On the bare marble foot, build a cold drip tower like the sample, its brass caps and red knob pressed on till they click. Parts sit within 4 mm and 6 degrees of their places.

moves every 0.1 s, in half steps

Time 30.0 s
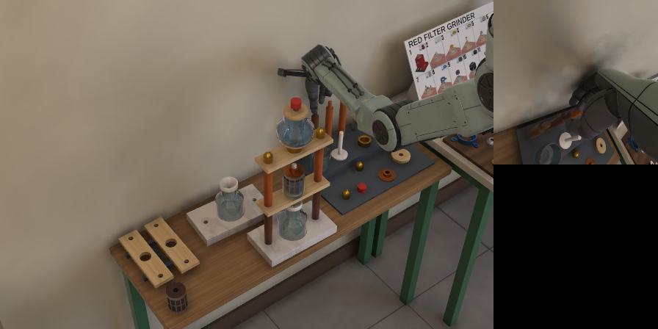C543 R543825663500600500525500597029t520532648i531580650m508580650r487548580e580755557

R498568499
R497556500
R498532499
hold
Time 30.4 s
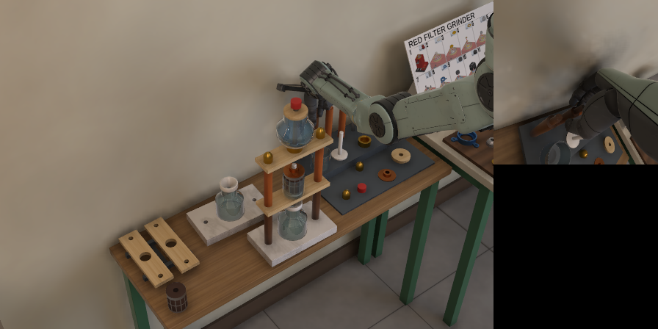C543 R543835663500600500525500597029t520532648i531580650m508580650r487548580e578752560

hold
hold
Rt500501500i500499500m500498500
Rt500504500i500495500m500495500
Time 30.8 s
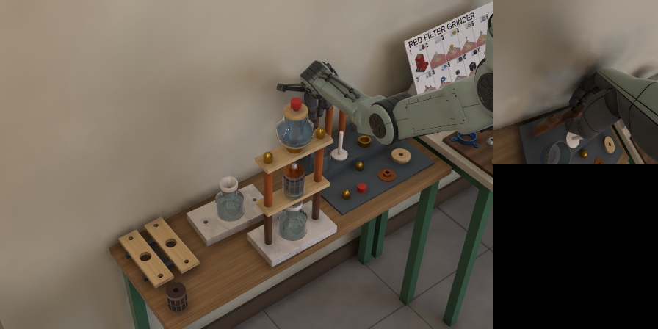C543 R543834663500600500525500597029t520532648i531580650m508580650r487548580e578753559

Rm500495500
Ri500495500m500495500
Rt500503501i500495500m500495500
Ri500495500m500495500
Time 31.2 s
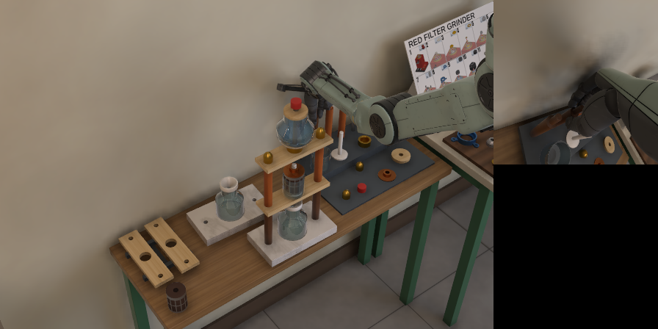C543 R543834663500600500525500597019t520536648i531574650m508574650r487548580e578753559

Rt500504500i500495500m500495500
Rt500501500i500495500m500499500
Rt500506498i499498499m500498498
Rt501513496i499496498m500495497r500500497
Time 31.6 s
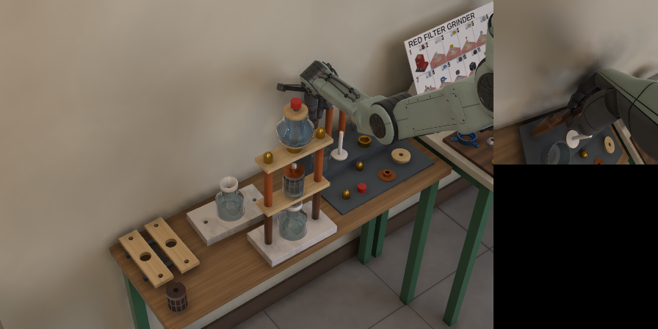C543 R543834663500600500525500597015t520537649i531570650m508571650r487548580e578753559

Rt501518495i499494498m499493497r500500496
Rt501513497i499494498m499494498
R500496500r500500496
R500478500t501512496m500493497
